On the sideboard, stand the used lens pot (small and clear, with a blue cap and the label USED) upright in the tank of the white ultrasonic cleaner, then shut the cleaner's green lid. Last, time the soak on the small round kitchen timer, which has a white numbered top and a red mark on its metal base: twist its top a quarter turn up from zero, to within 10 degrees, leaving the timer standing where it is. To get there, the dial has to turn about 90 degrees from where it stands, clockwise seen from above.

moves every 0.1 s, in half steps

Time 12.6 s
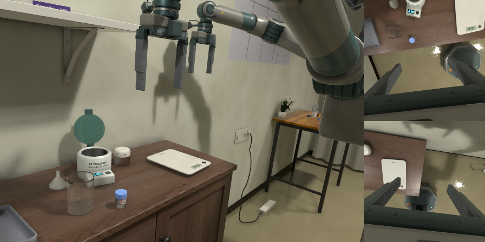C514 R522520564500600500565500576128e605465583 L487525428500600500565500576128e534465357

R504498500 L504498500500500500493
L499516498501494502500
L491544496503484508489
L481578496503472512500
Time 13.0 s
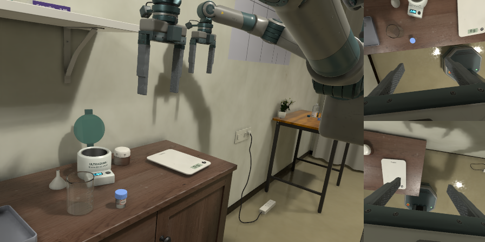C514 R523520564500600500565500576128e605465583 L486530427498600501560501580112e534467356

L474602493505464516490
L471616492505460518500
R503498501 L470620493506458520490
L470622493506458520500
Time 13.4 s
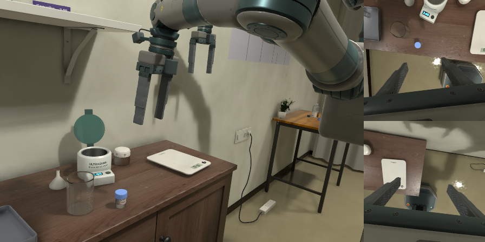C514 R522520564500600500565500576128e605465583 L480549426488599502540503592092e532479352

L470620493506458520491
L470622491506458520500
L469622489507458522491
L469620489507458522500
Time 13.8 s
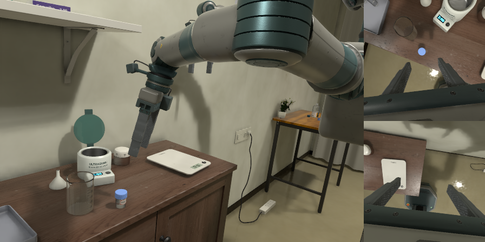C514 R522520564500600500565500576128e605465583 L475571425476597500515503599074e531490350

L472616489506458520496
L476602492506464517500
L480582491504470514500
L488552493504480510500
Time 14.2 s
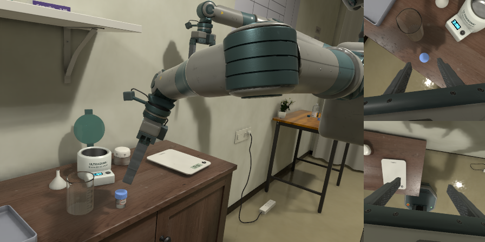C514 R522520564500600500565500576128e605465583 L470588423468595498494501600070e529502351

L495526496502490506500
hold
hold
hold
hold
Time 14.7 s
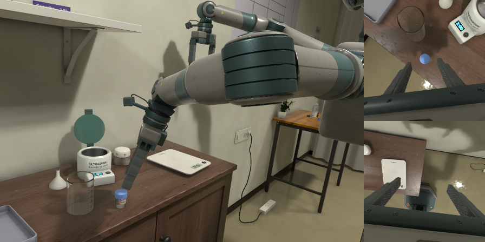C514 R522520564500600500565500576128e605465583 L469590423466594497492500600070e529505351

hold
L504496500
L506494498
hold
hold
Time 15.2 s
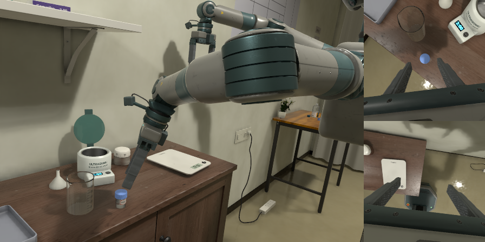C514 R522520564500600500565500576128e605465583 L470590423466594497492500600070e529504351

hold
L494522499500500500492
L485548498500500500486
L478564500
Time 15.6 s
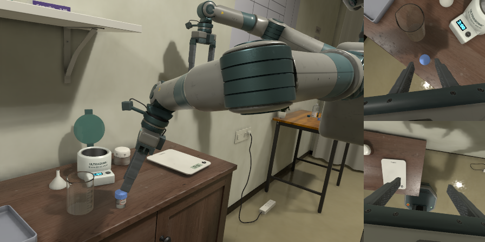C514 R523520564500600500565500576128e605465583 L468595423466594497492500600056e528508351

L477562498
L483548499
L490532499
hold
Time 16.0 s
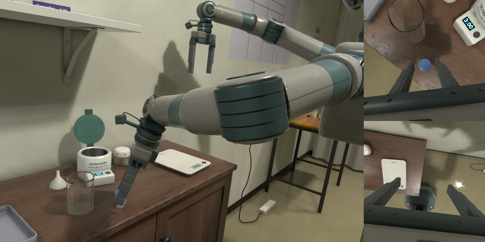C514 R522520564500600500565500576128e605465583 L465603423466594497492500600056e528519352

L500504500
hold
L502498499500500500460
L503498501500500500460
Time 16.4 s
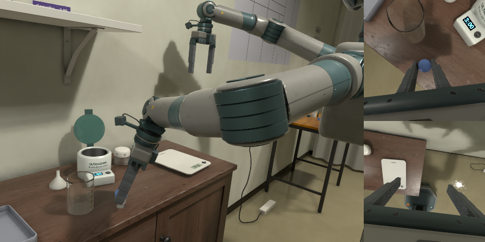C514 R522520564500600500565500576128e605465583 L465603423466594497492500600032e528520352

L504496500500500500465
hold
hold
hold
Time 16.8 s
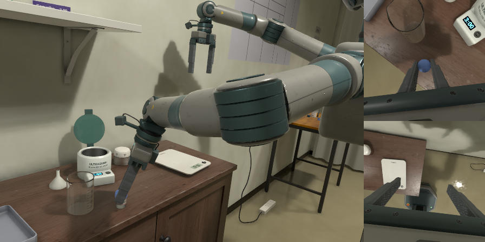C514 R522520564500600500565500576128e605465583 L465603423466594497492500600032e528520352

L499468503500504500500
L497434507500508500500
L492398514501512502500
L490382521500514500500
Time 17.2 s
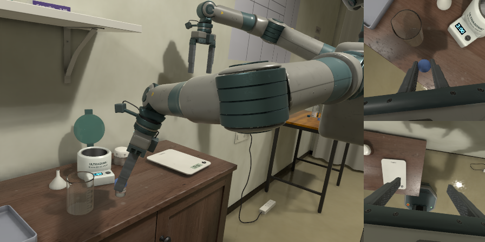C514 R522520564500600500565500576128e605465583 L464593424466594499497500600032e528515352

L479382537500518500500
L464396556500522500500
L449426580500528500500
L436456597498534501500
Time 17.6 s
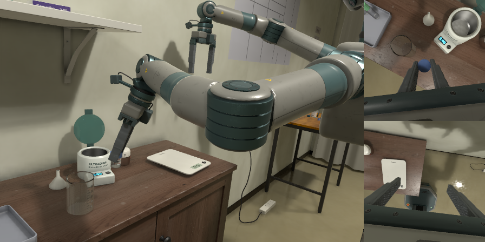C514 R523520564500600500565500576128e605465583 L457576434467594504510499599032e525524357

L431478611498536501500
L428490614499536503500
L432496612499534503500
L436502607499534503500
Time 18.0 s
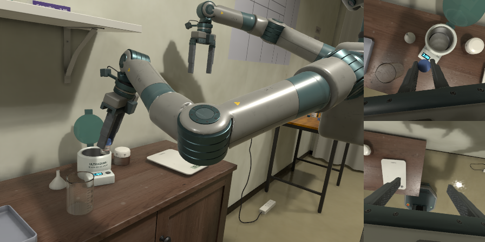C514 R522520564500600500565500576128e605465583 L444575452468594510531500595032e514538378

L435508603499526503500
L436514597501518502500
L445518585501512502500
L458516565
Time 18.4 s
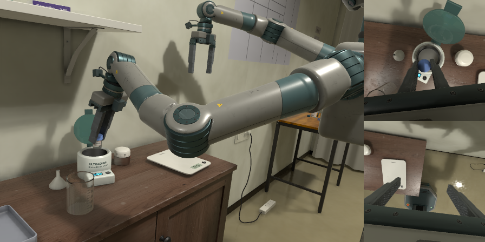C514 R522520564500600500565500576128e605464583 L434578468470594514541500591032e508542396

L477510538500504504500
hold
hold
L503498501
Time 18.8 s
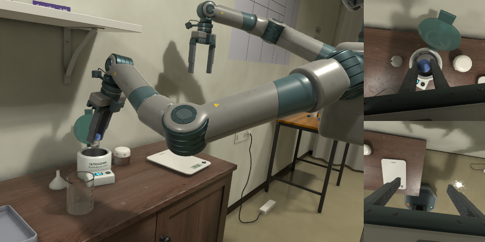C514 R523520564500600500565500576128e605464583 L432579471469594514542500591032e506543401

hold
hold
hold
hold
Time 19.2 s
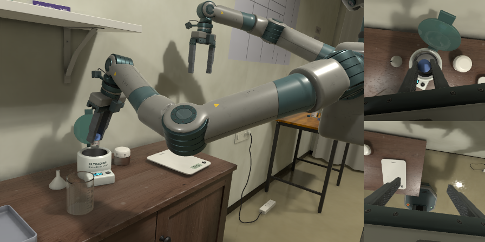C514 R522520564500600500565500576128e605464583 L432579472469594514542500591032e506543401

L503522501
L503546501
L503566501
L503566501
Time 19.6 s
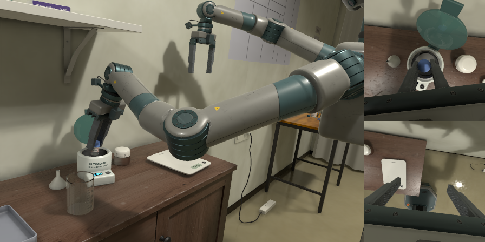C514 R522520564500600500565500576128e605464583 L432587472469594514542500591032e508546401

L504556500
L504542500
L504528500
L503518501
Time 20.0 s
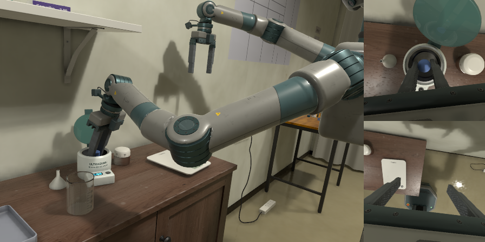C514 R522520564500600500565500576128e605464583 L432594472469594514542500591032e509549400

L502510499
L502506499500500500510
hold
hold
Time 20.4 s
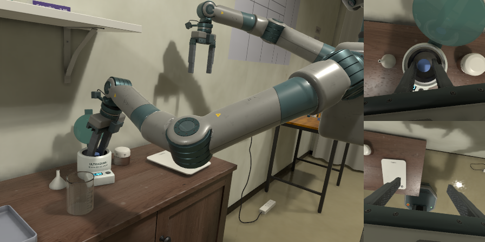C514 R522520564500600500565500576128e605464583 L432596471469594514542500591042e510550400

hold
hold
hold
L503466501
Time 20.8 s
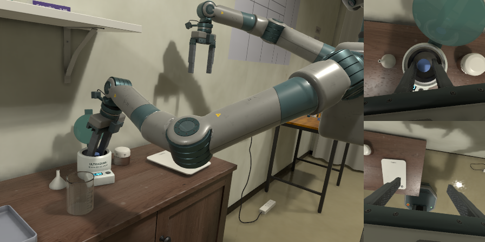C514 R522520564500600500565500576128e605464583 L432596471469594514542500591042e510550400

L504434502500500500495
L510406512501500502500
L521402529502500503480
L536416560503500508500e484480531
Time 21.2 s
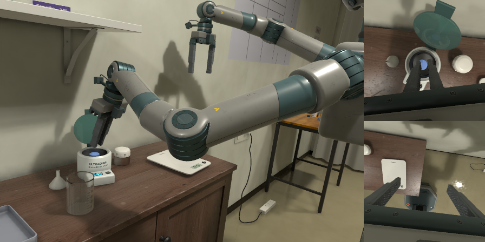C514 R522520564500600500565500576128e605464583 L433582474468593515542500591018e508546401

L549436588505502511482
L552454607506502513500
L545464611507500515500
L517478608506500513500
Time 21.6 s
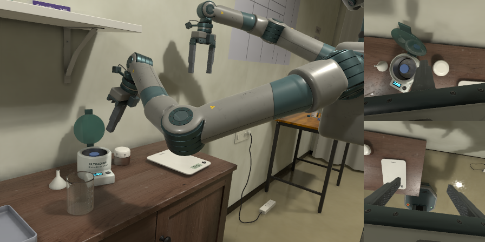C514 R522520564500600500565500576128e605464583 L441574492461590518542500591000e506546409

L489490597
L465502575503500505500
L451504550
L450502515502500503500
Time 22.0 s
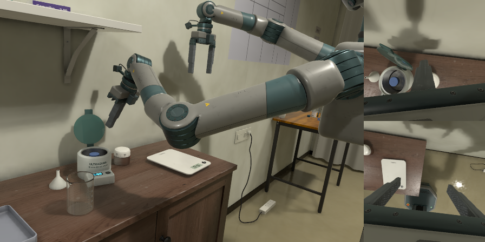C514 R522520564500600500565500576128e605464583 L435575504458589519542500591000e504546422

L456498490
L472496482
hold
hold
